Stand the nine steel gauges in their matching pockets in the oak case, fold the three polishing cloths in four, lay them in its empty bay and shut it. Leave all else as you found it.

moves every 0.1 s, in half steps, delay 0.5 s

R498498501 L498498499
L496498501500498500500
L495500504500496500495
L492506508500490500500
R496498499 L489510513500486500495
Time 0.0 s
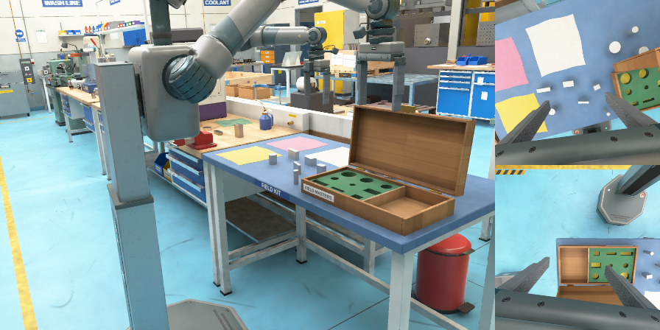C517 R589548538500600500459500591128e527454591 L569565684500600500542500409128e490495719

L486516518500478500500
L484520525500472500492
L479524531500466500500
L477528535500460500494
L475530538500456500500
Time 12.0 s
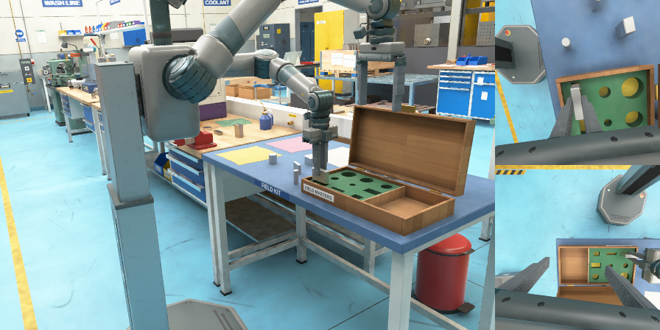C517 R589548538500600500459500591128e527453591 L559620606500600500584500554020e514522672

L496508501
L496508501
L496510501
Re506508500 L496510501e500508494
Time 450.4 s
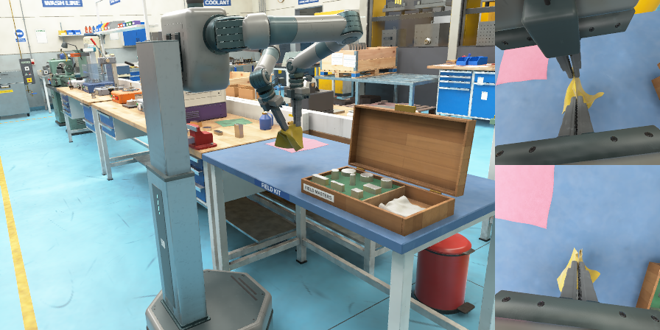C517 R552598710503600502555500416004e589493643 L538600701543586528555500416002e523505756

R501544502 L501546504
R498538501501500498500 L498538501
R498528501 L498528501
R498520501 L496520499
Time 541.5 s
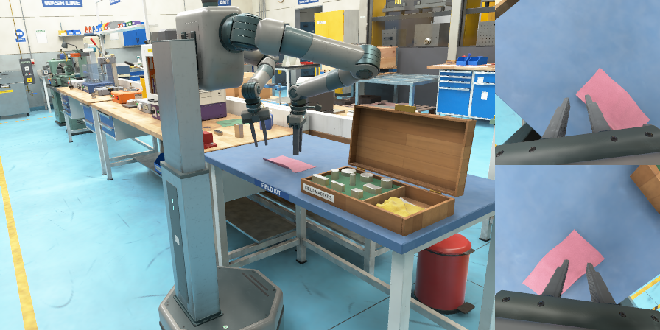C517 R549620688495600504471502404045e602520625 L509618718515597517598487488039e522523783

R524502533498456507500 L506498492513544501503e509506479
R518504535499454504500 L506498490513544501500e511504478
R508506537499454504500 L506500490512544499503
R490508540501454502500 L506500490512544499500
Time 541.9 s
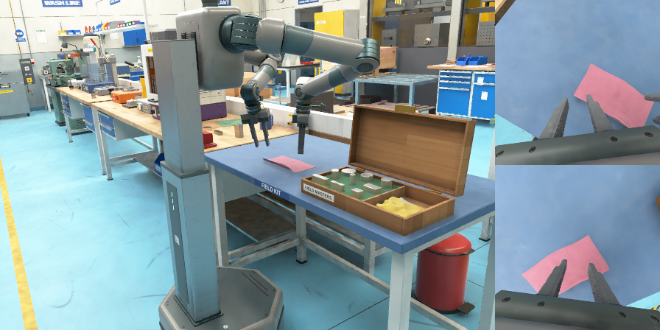C517 R553621693492600502495501400053e603515631 L511618717519596519593489464045e524523778

R475510538500456500503 L506500490512544499503
R463512537500458500500 L506500490513544501500e518488474
R460512536500460500500 L509500487513542501500e508502483
R463512533500466500500 L525508470511538501500e512504474
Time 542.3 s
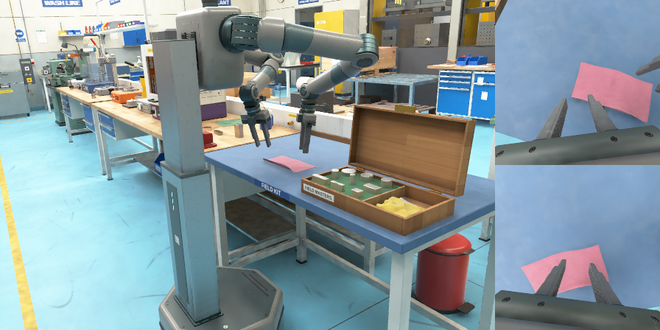C517 R556622698488599498519500402053e603512638 L512618716523595521582493443051e526524774

R470510527500470500500 L544516449508530500500e519502457
R476506519500478500500 L560522432506520500500e524502444
R483504513500484500500 L566524424e515516450
L561522429e501532466
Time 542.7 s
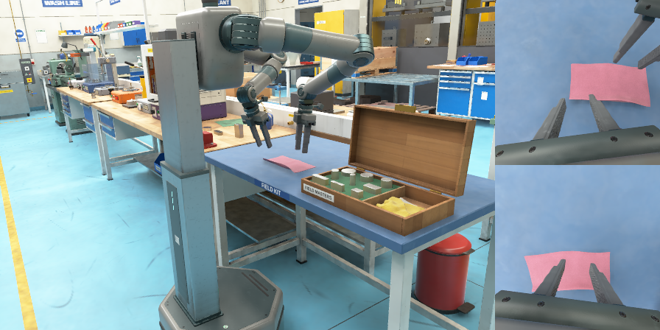C517 R551624705488599495544500410056e601512648 L514618714529593521564498423054e530523769

L553518442e496532478
L536514457e497524482
L525510470e502510485
L514506482
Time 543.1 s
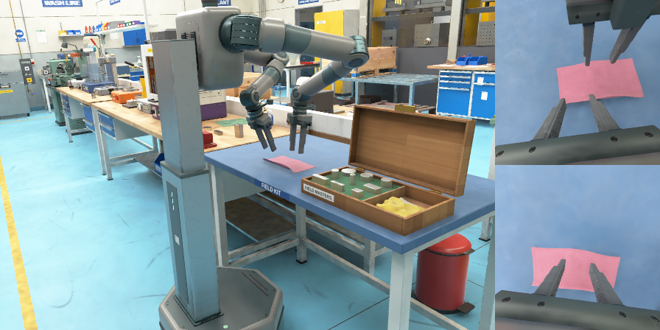C517 R548625708489599493553500415056e598513654 L521621706531593521555501416054e532524761

hold
hold
hold
hold
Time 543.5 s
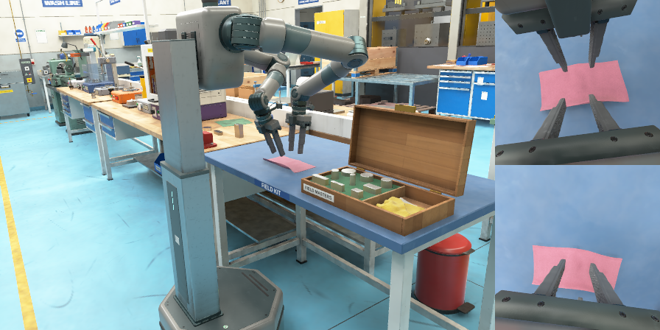C517 R548625708489599493555500416056e598514655 L529624697530593521555501416054e532529757

R496502499 L501502502
R496506499 L501506504
R493514498 L505514505
R493522496 L508520508
R490530494 L511528509
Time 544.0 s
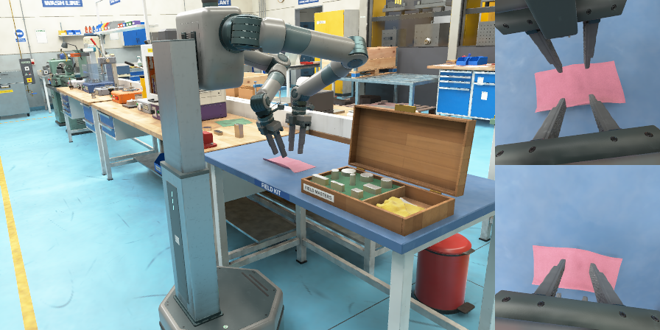C517 R548625708489599493555500416056e598514655 L530625697531593521555501416054e533529756

R490536494 L511532509
R491536496 L505536505
R493534498 L496536499
R495526497 L485528492e485532500
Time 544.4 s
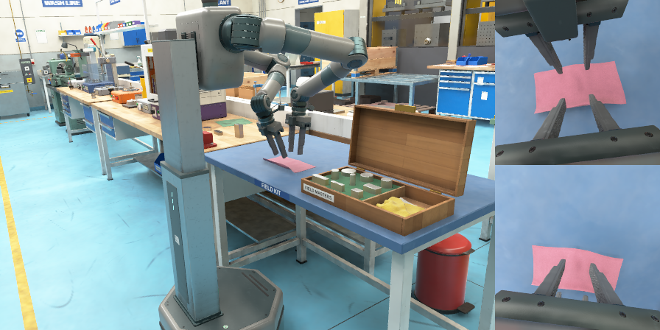C517 R547628708489599493555500416056e598515655 L531627697531593521555501416054e532529757

R498518499 L478520487e482538501
R498510499 L478510487e479540506
L480504489e480536510
hold
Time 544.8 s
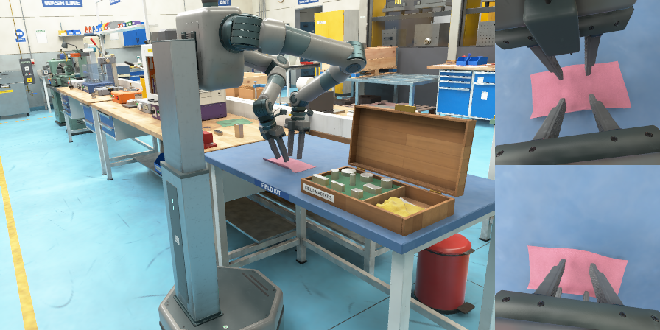C517 R546633707489599493555500416056e596519656 L532632698531593521555501416054e531532757

L493500496
hold
hold
hold
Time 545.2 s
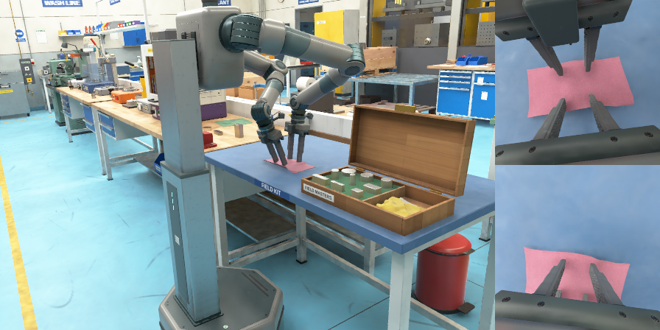C517 R546635707489599493555500416056e596521656 L529634696531593521555501416054e528538757

R498498501
R498500501
R498502501 L496500499
R498504501 L496502499
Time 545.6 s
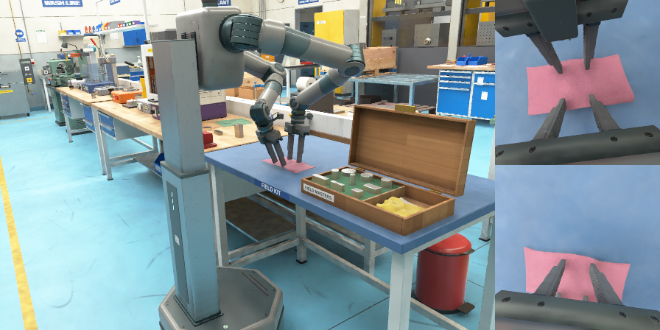C517 R546636707489599493555500416056e596521656 L529635696531593521555501416054e527540757

R496506499 L496504499
R496506499 L498506501
R496506499
R498506499500500500490 L500504500500500500492
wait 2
L498500501
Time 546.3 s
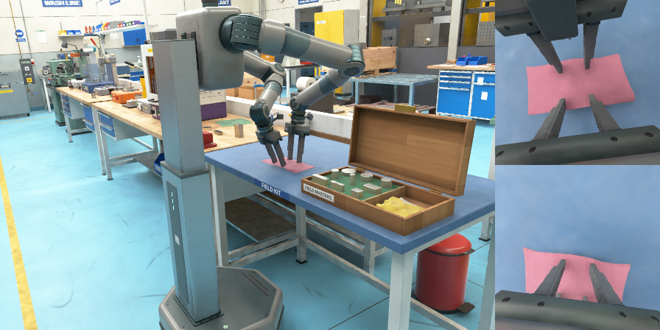C517 R546636707489599493555500416056e596522656 L528635696531593521555501416054e527540757

R498504499500500500490 L498502501500500500490
hold
L499502502
hold
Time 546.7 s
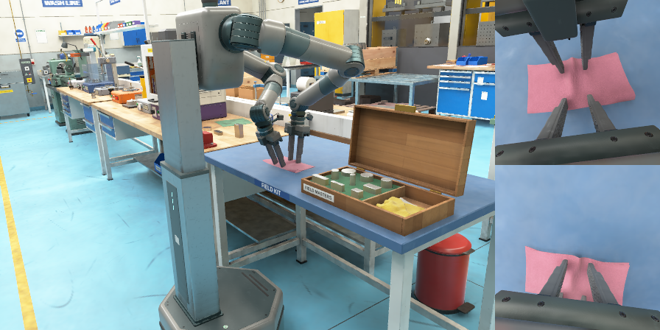C517 R546637707489599493555500416046e596522656 L528636696531593521555501416046e527540757

R498502499500500500490 L501502502500500500492
R498502499500500500490
R498504499
hold
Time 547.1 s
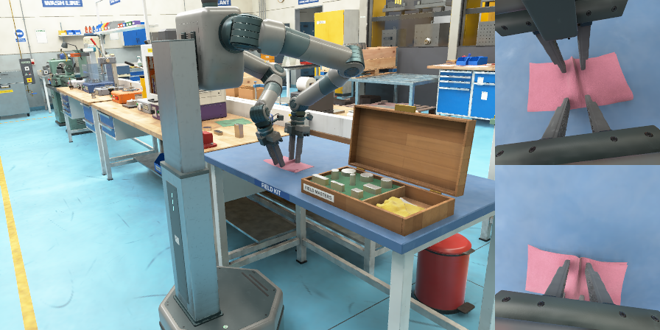C517 R546637707490599493555500416036e596522656 L528636696531593521555501416036e527540757

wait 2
L499504502
R498502499
hold
R498504499 L498502501
hold
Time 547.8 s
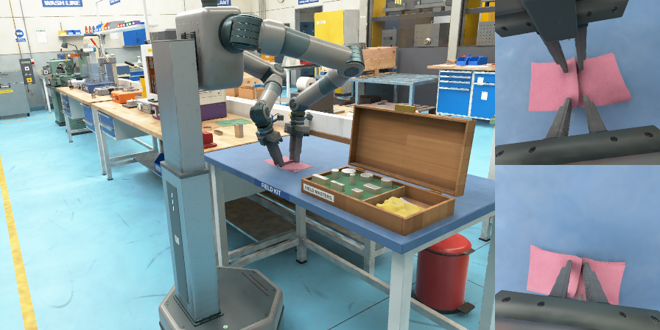C517 R546637707490599494555500416026e596522656 L529636696531593521555501416028e527540757

hold
L499504502
hold
R498502499
L498502501
R498504499
hold
L499504502
hold
hold
L498502501
hold
hold
L499504502
R498502499
hold
R498504499 L498502501
hold
hold
L499504502
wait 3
L498502501
hold
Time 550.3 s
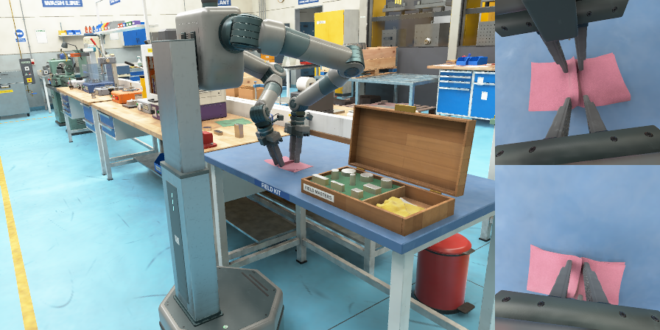C517 R546637707490599494555500416026e596522656 L529636696531593521555501416028e527540757

hold
L499504502
hold
hold
R498502499 L498502501
hold
R498504499 L499504502
hold
hold
L498502501
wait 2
L499504502
hold
R498504499500500500492 L499504502500500500490
hold
L498502501
hold
R498502499500500500491 L498504501500500500491
R498504499
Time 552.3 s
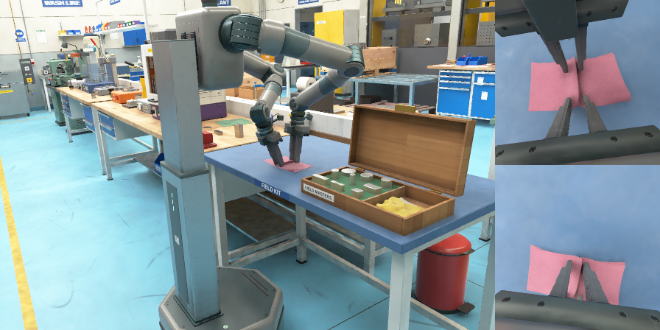C517 R546637707490599494555500416026e596522656 L529636696531593521555501416028e527540757

hold
hold
R498504499498500501494 L499502502500500500495
R498504499498500501494 L499502502500500500495
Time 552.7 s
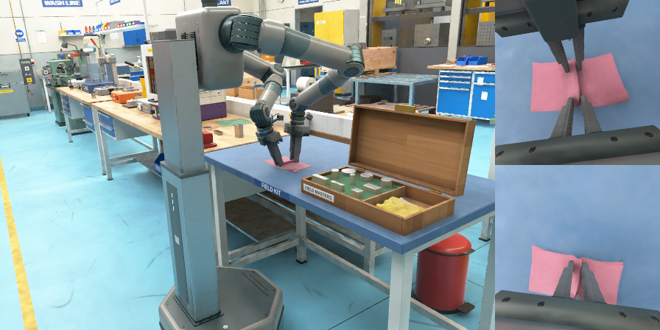C517 R546637707490599494555500416012e596522656 L529636696531593521555500416009e527540757

R498504499498500501495
R498502499500500500495 L498504501
hold
R499504498
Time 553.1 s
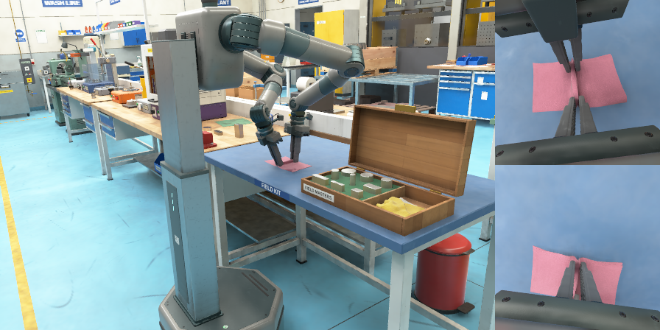C517 R546637707490599494555500417010e596522656 L529636696531593521554500416002e527540757

hold
R499504498500500500490
hold
hold
hold
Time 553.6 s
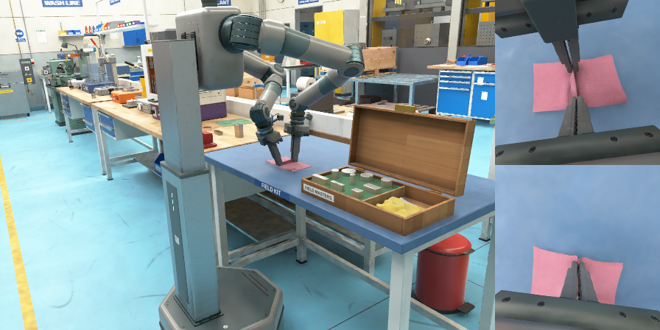C517 R546637707490599494555500417005e596522656 L529636696531593521554500416002e527540757

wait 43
R498500499 L498498501
R498496499 L498494501
R498488499 L498486501
R498476499 L498476501
R498464501 L496464499
R498454501 L496456499
R498450501 L496450501
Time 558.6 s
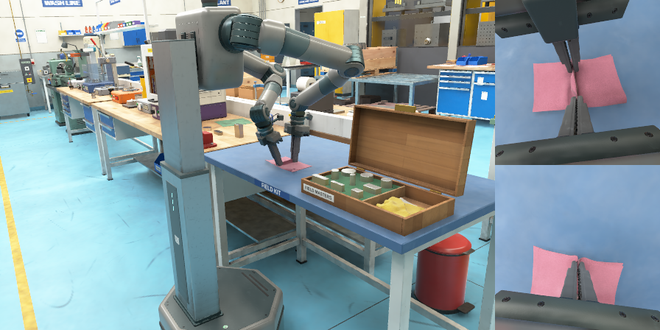C517 R546637707490599494555501417004e596522656 L529636696531593521554500416002e527540757

R500448500 L498448501
R498454499 L498452501
R498460501 L498460501
R498468501 L498470501
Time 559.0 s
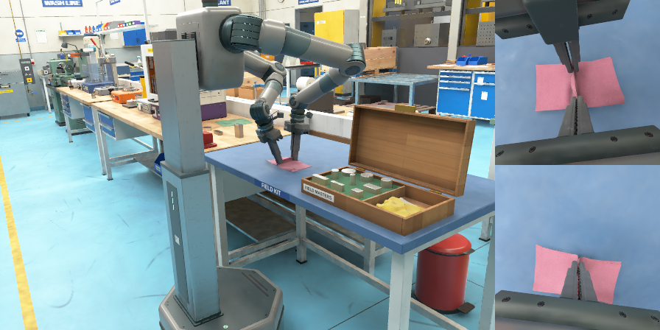C517 R546632707490599494555501417004e597519655 L529632696531593520554500416002e528538758

R498478501 L498478499
R498486501
hold
hold
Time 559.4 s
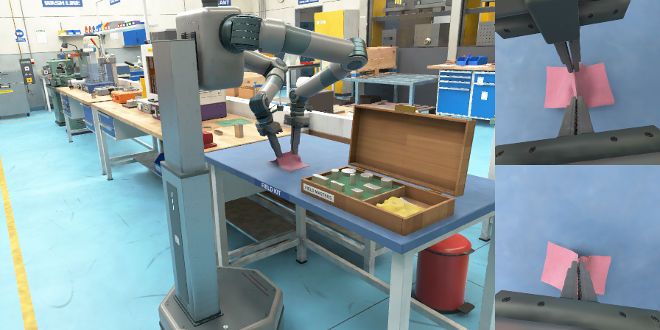C517 R546625707490599494555501417004e598514654 L529624696531593520554500416002e530534759

hold
R498494499 L498494501
R498488499 L498488501
R498480501 L498480501
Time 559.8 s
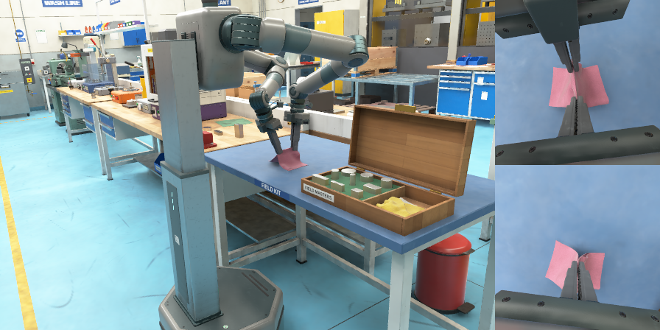C517 R546622707490599494555500417004e599513654 L529622696531593520554500416002e530532759

R498472501 L498472501
R498460501 L498460501
R501450502 L498450501
R501438502 L501440502
R503430503e509446495 L503430503
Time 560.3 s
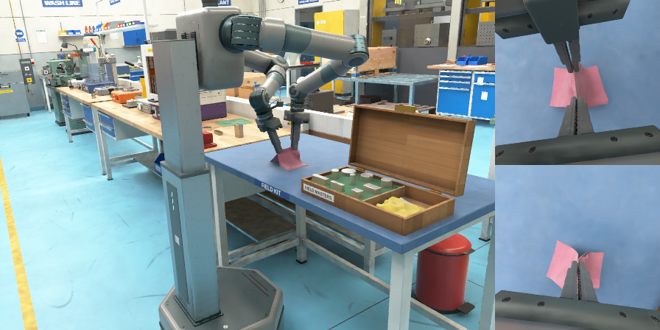C517 R546621707490599494555500417004e599512654 L529620696531593521554500416002e531531759

R507424504 L506424507
R511422509 L511422509
R516422514 L516424514
R521424517 L521424517
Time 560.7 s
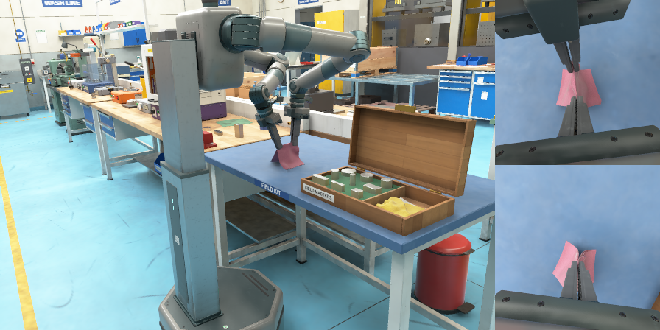C517 R546614707490599494555501417004e600507653 L529614696531593520554500416002e532527759

R526426520 L526426520
R531430521 L528430519
R528436519 L528436519
R526442518 L526442518
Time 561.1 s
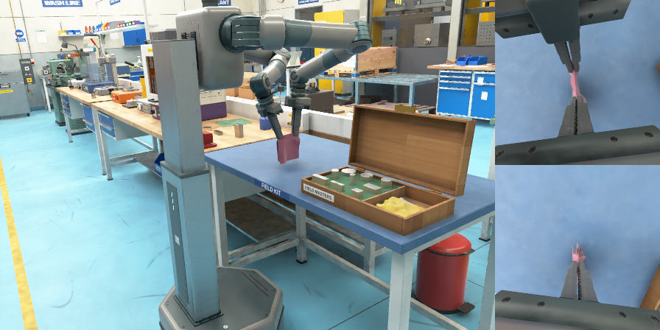C517 R548603708490599494555501417004e601498652 L531602697531593520554500416002e534519761

R521452515 L521452515
R516460514e499470498 L516460512
R511470509 L511470509
R508478506 L508478506
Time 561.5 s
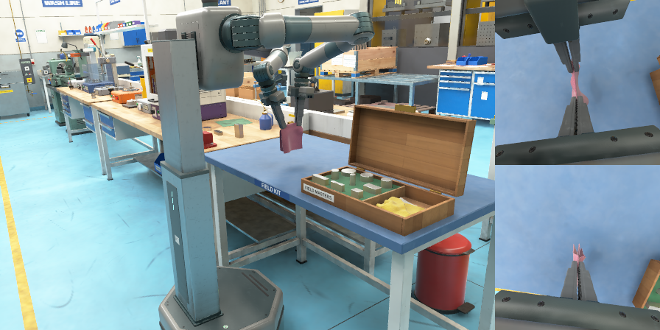C517 R553591712490599494555500417004e602490651 L536590701531593520554500416002e534509766

hold
L501494502
hold
R498498501 L498498501
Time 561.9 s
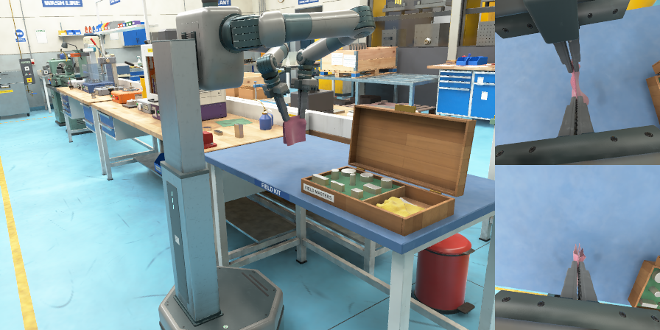C517 R556585714490599494555500417004e602486650 L539584703531593520555500416002e534503769

hold
hold
hold
hold
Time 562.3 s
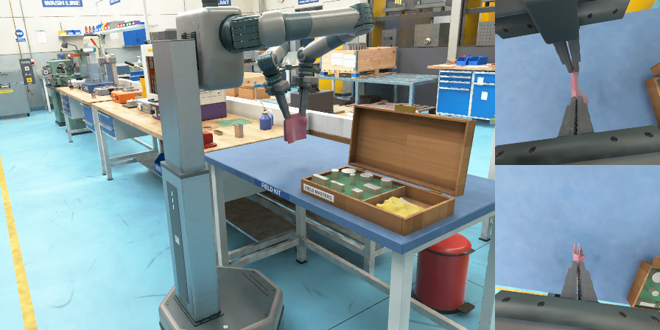C517 R557584714490599494555500417004e602484650 L540583703531593520554500416002e534502770

hold
hold
hold
hold
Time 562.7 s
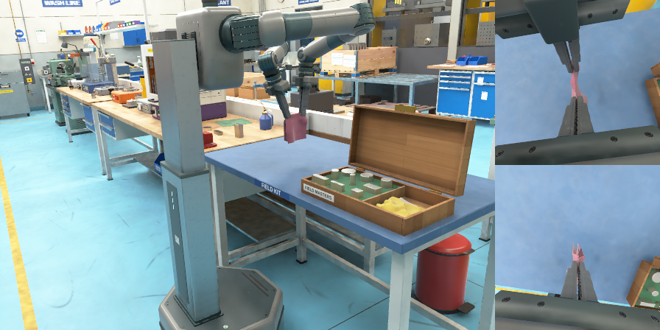C517 R557584714490599494555500417004e602484650 L540583703531593520554500416002e534502770

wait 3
B500500499
B500499493
B501496484
B502494474
B502492464
B502491455
